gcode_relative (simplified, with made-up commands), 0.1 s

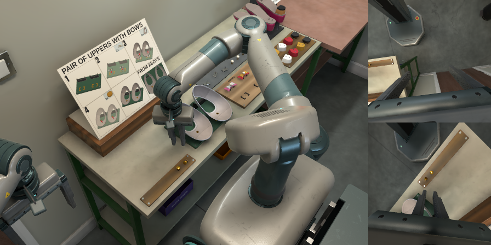R 463 -197 87, -6 -9 -99, 85 52 -10, 22. L 439 308 279, 0 0 -100, 0 100 0, 128. Base. Camera -54 382 1072, 43 -50 -75, -76 -65 0

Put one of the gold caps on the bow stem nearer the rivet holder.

T1 G91 G1 X-5.3 Y6.4 Z-1.5 A0.5 B-0.7 C-4.0 S22.0
